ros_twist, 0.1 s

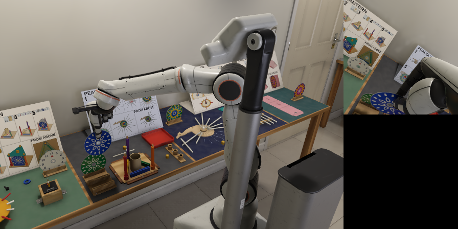R 583 302 261, 9 -1 -100, 99 -11 9, 0, tips 21 59 176, 23 76 178, 9 64 90, -14 59 80, -31 59 73. Base. Camera -440 624 923, 73 -49 -48, -55 -84 2

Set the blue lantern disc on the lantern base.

twist: {linear: {x: -0.088, y: -0.192, z: 0.098}, angular: {x: 0.00, y: 0.00, z: 0.00}}
gripper: {position: 0.000}
thumb: {thumb_x: 0.000, thumb_y: 0.000, thumb_z: 0.000}
index: {index_x: 0.000, index_y: 0.000, index_z: 0.000}
middle: {middle_x: 0.000, middle_y: 0.000, middle_z: 0.000}
ring: {ring_x: 0.000, ring_y: 0.000, ring_z: 0.000}
little: {little_x: 0.000, little_y: 0.000, little_z: 0.000}
cmd_vel: {linear: {x: 0.000, y: 0.000}, angular: {z: 0.00}}
